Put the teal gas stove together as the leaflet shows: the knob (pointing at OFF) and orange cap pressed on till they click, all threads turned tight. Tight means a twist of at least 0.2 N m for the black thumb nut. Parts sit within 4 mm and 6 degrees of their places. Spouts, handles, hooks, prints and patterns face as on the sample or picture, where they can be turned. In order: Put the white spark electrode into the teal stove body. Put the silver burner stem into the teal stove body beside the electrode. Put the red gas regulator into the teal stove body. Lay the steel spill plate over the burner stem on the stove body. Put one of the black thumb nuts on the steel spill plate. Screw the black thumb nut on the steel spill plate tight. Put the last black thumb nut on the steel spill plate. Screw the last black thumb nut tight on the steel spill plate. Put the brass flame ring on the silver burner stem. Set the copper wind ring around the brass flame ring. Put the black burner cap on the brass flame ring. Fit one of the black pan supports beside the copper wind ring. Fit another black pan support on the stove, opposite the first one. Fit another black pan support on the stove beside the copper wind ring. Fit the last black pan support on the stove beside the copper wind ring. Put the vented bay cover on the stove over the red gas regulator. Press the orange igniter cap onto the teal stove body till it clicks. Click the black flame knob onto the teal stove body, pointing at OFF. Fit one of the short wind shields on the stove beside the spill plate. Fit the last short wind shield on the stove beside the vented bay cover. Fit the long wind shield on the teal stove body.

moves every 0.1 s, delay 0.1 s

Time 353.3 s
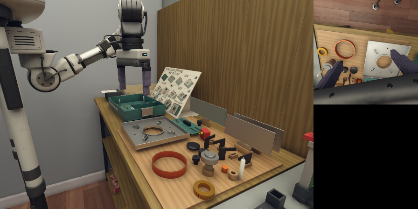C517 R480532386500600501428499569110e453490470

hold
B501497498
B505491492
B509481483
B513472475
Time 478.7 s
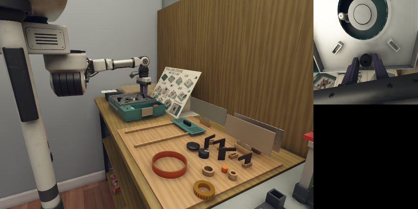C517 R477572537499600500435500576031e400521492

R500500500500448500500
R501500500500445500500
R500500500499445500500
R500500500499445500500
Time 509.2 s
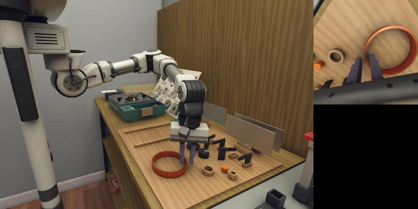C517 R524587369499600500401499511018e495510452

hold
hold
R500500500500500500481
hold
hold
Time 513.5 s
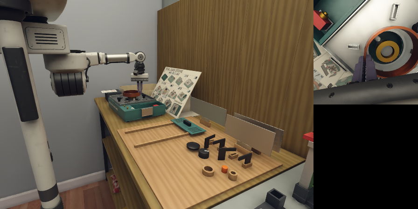C517 R472567527499600498400499494004e391512488

hold
R500500500
hold
R500501500
R500504500
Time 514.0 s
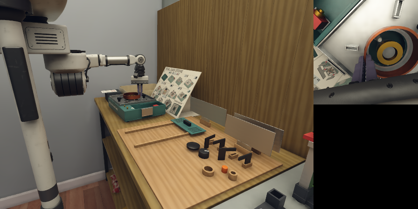C517 R472569527499600499400499494004e391514489

R500508499
R500510499
R500510500
R500506500
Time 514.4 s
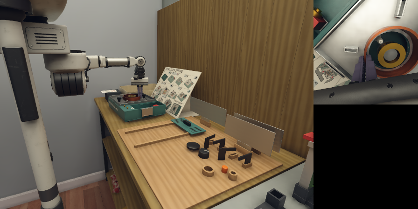C517 R472573527499600499400499494004e390515489

hold
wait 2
R500501500500499500510
hold
hold
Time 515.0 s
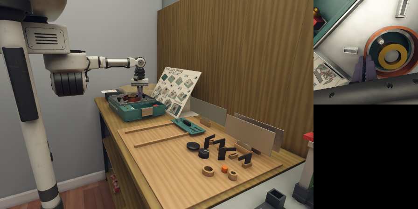C517 R472574527499600499400499494004e390516489

hold
hold
hold
R500492500
R501484498500500500540
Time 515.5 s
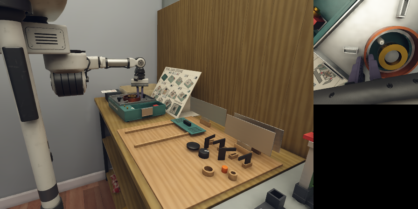C517 R472574527499600499400499493014e390516489

R506477487500499500540
R513477473500498500540
R521485458500497500540
R526495448500496500528
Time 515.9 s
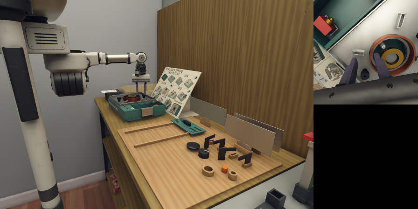C517 R475565520500600499400499491045e391511488

R528500444500496500500
R529500443500496500500
R529500443499496500500
R528501443499496500500
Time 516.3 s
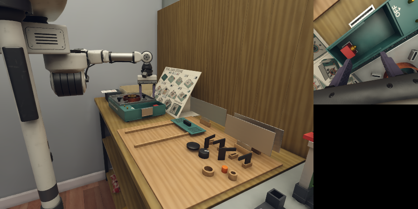C517 R487565497499600500401499486066e396508489

R528501444499496500500
R528501443500495500500
R529501443500495500500
R528501443500496500500
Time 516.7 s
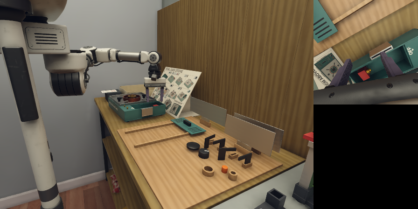C517 R498566474499600500402499479066e408505491

R528501443499496500500
R528501443499496499500
R528501443499496499500
R528500444500496500500
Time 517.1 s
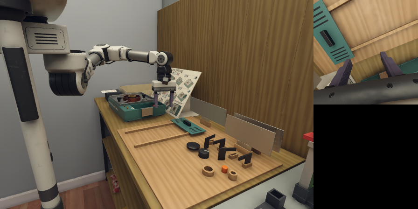C517 R509566450500600500404500474066e426502491

R528501444500495500500
R528501443500495500500
R528501443499496500500
R528501444500496500500
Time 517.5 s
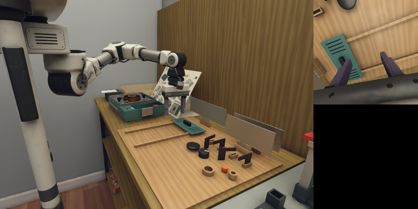C517 R521566427499600500406499467066e449500486

R528501444500496500500
R527503445500496500500
R523510453499496499500
R517519465500497499500
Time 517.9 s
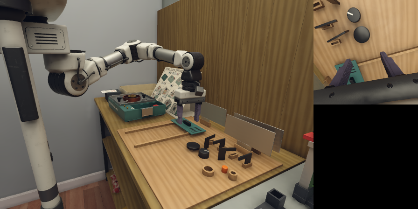C517 R532567405499600500408499462066e471499474

R510522481
R503520493
R500512500
R499505500499500500500
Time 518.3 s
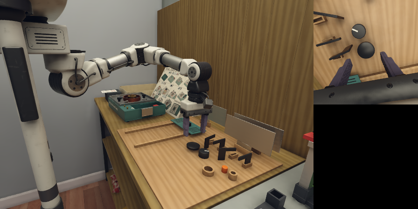C517 R536575398500600500408500460066e480502467

hold
hold
R500505501
R500510500
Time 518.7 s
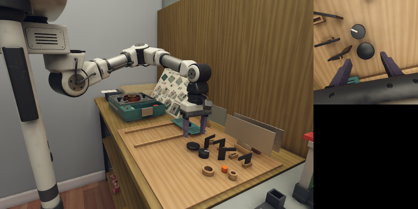C517 R535576398500600500408499460066e480503468

R500515500
R500517500
R499519500
R499519500
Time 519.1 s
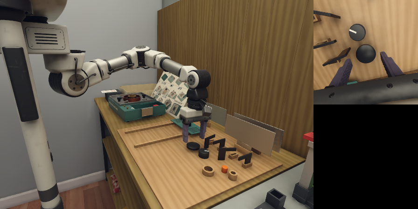C517 R535582398500600500408499460066e481505468

R500517500
R500514500
R500508500
hold
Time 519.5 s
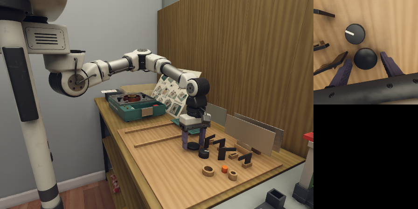C517 R535589398500600500408499460066e482509468

hold
R500500500500500500460
R500500500500500500460
R500500500500500500460
R500500500500500500460
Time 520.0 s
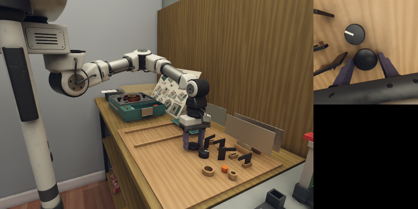C517 R535589398500600500408499460051e482509468

R500500500500500500490
R500499500500500500490
R500499500500500500490
hold
R500500500
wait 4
R500491500
R499482503
R492475515
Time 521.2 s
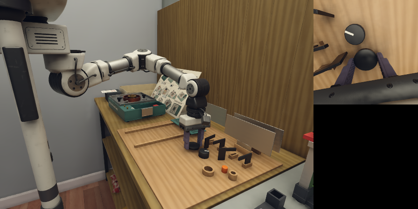C517 R535588398500600500408499460051e482509468

R483475529
R474479543
R469485552500500500500
R467488555
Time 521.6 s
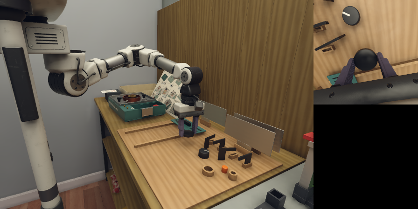C517 R529579408500600500408500460051e471503475

R467489556
R467489556
R467489556500500500500
R467489555
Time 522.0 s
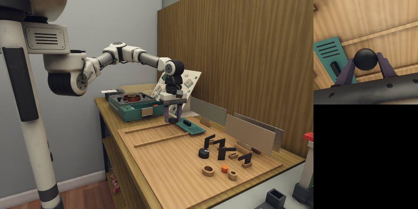C517 R516574431500600499408500460051e446500487

R467489555
R467490556
R467490556
R466490556
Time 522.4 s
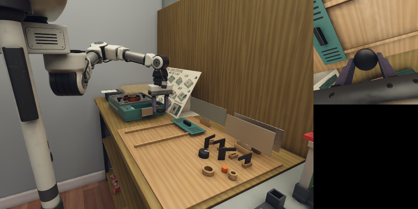C517 R502570453500600499408500460051e420500491

R466489556
R467489556
R467490555
R467490555
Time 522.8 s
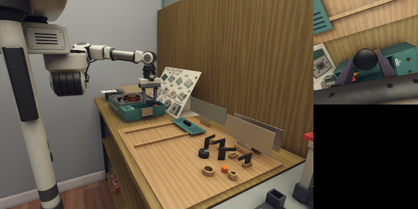C517 R488565476500600499408499460051e399501488

R466490556
R466489556
R467490556
R467490556
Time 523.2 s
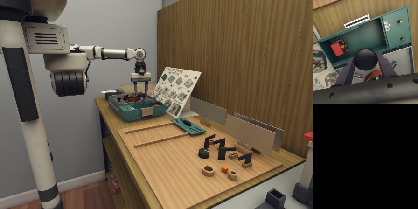C517 R475561499500600498408499460051e385503484

R467492554
R471500547
R477510538
R487518522
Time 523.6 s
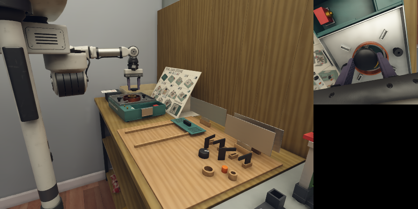C517 R462558520500600498408499460051e380505482

R496519508
R500513500500500500500
hold
hold
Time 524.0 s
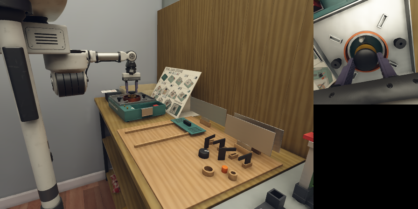C517 R458565526500600498408499460051e379509483

hold
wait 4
R501503499
R501507499
R500509500
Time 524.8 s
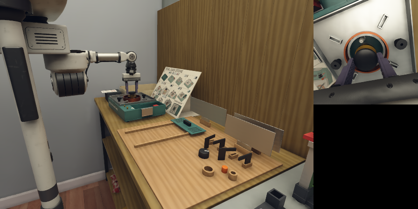C517 R459566526500600498408499460051e379509483

R500508500
R500507500
R500506499
R500504500
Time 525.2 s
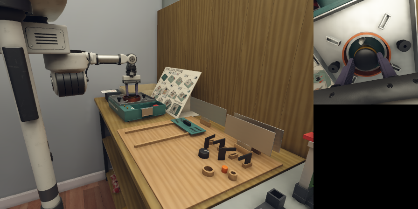C517 R459569526500600498408499460051e379510483

hold
R500501500
hold
R500501500500500500511
hold
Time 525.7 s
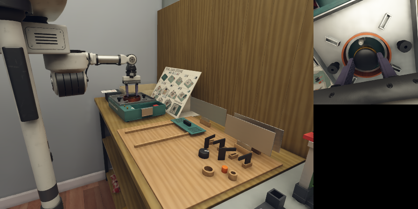C517 R459569526500600498408499460051e379511483

hold
hold
hold
hold
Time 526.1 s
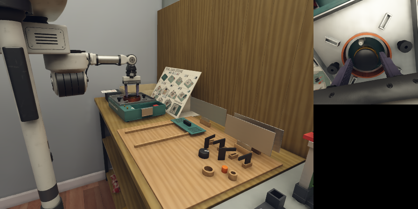C517 R459570526500600498408499460062e379511483

hold
R500491500
R502483498500499500460
R510479486500497500460
R520482470499494500460
R529489457500490500467
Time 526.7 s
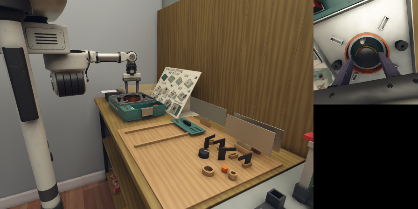C517 R460564524500600498409499458052e380508483

R534496450500488500500
R536501446500488500500
R537501445499488500500
R536501445499487500500
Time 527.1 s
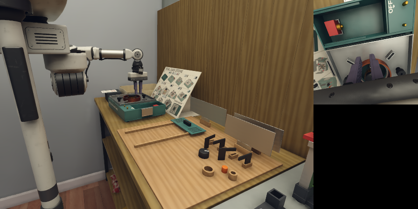C517 R473562505500600499416499445019e385503484

R536501446500487499500
R536501446500487499500
R537501446499487500500
R537501446499488500500
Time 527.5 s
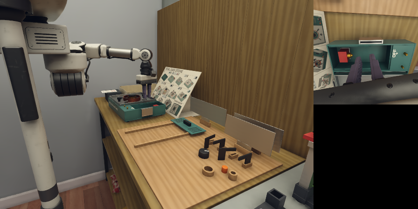C517 R487562482501600499427500431019e397499487

R537502446500488500500e548505509
R536502445500487500500e552507507
R536502446499487500500e554501502
R536501446499487500500e557492495
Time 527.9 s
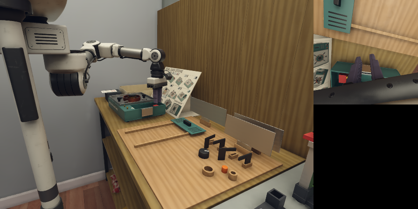C517 R502563460500600500441500420019e417498490

R536501446500487500500e558495492
R536502446500487500500e561508491
R536502446500488500500e561510487
R536502446500488500500
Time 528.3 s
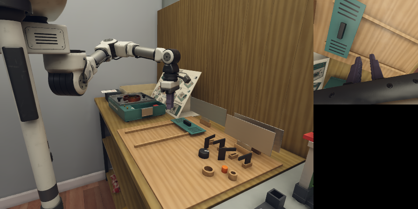C517 R517564438500600500456500410019e441497487

R536502446500487500500
R536502446500487500500
R536502446500488500500
R536502446500488500500
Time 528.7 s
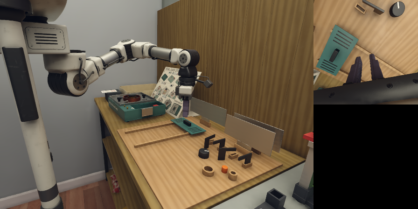C517 R532564416500600500473500404019e465497477

R536502446500488500500
R536502446500487500500
R535503448500488499500
R530511455500490499500
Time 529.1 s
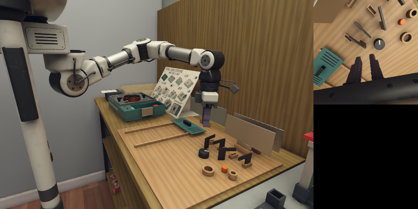C517 R547565394499600500490500401019e485498459

R523519465500492500500
R514523481500495500500
R505521494
R500512500
